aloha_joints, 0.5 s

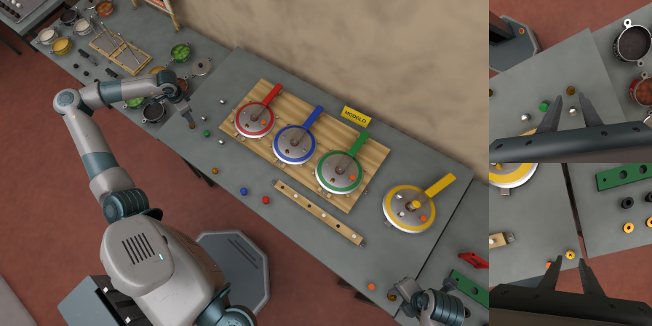R joints 89 86 -85 110 -89 93 -139, 452 -559 917, 0 0 -100, -30 -95 0, 42. L joints 123 79 -124 117 -86 85 24, 465 481 917, 0 0 -100, 22 98 0, 42. Torso joints 640. Base. Camera 254 -238 1961, 19 34 -92, 68 -72 -12
[2.147, 1.370, -2.172, 2.045, -1.492, 1.491, 0.419, 0.32, 1.552, 1.508, -1.492, 1.919, -1.546, 1.627, -2.420, 0.33, 0.640, 0.000, 0.000, 0.000]

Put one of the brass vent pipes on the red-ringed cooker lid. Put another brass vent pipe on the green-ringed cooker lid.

[2.127, 1.381, -2.178, 2.056, -1.513, 1.472, 0.421, 0.32, 1.533, 1.503, -1.502, 1.913, -1.561, 1.600, -2.423, 0.33, 0.640, 0.000, 0.000, 0.000]
